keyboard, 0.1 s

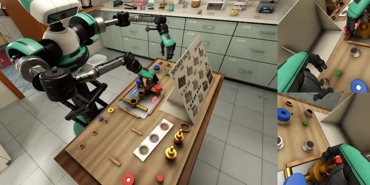R 13 533 628, 1 100 0, 99 -1 13, 48, tips 12 14 124, 25 76 125, 6 78 125, -10 43 56, -22 42 51. L 144 459 817, 0 100 0, -42 0 91, 47, tips 15 -15 124, 23 -77 125, 6 -78 125, -10 -40 66, -21 -39 59. Base. Camera 604, -6 69 72, 100 8 0

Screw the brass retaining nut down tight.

R> x13 thumb -4 -10 2 index 1 5 1 middle 0 5 1
